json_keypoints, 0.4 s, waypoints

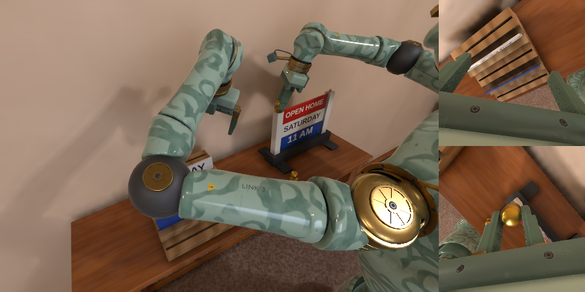R 570 68 258, 14 29 -94, 90 -43 0, 27. L 513 343 305, 33 8 -94, -63 -73 -28, 110. Base. Camera 1 511 638, 74 -27 -61, -40 -91 -8
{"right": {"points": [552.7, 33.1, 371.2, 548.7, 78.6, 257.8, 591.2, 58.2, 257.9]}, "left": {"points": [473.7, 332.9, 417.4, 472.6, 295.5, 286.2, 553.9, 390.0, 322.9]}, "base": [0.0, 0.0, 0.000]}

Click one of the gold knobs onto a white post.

{"right": {"points": [555.0, 36.1, 358.5, 562.1, 73.9, 244.3, 580.3, 65.0, 244.3]}, "left": {"points": [475.5, 333.3, 416.5, 474.1, 295.8, 285.3, 555.5, 390.4, 321.8]}, "base": [0.0, -0.3, 0.000]}
